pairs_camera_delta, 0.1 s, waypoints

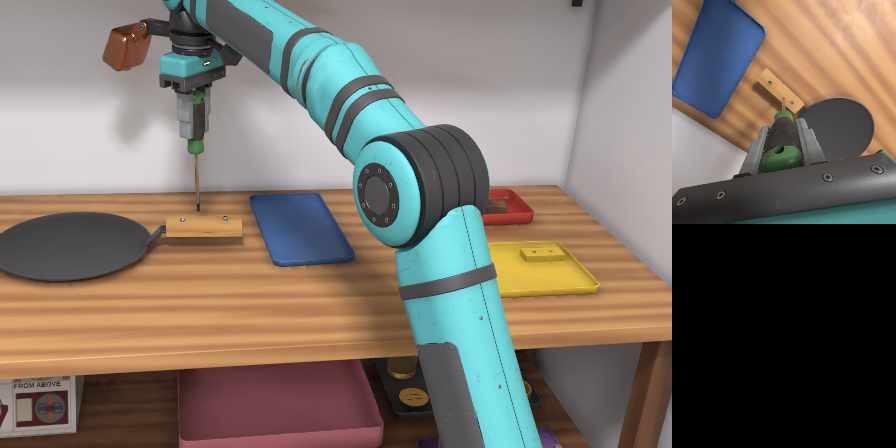R -224 -153 1326, -6 91 42, -45 35 -82, 32. Camera 636, 6 -91 -42

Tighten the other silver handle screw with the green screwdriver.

position x=+20 y=+0 z=+1 rotation rx=+2.7 ry=-52.2 rz=-23.7 grip=-10
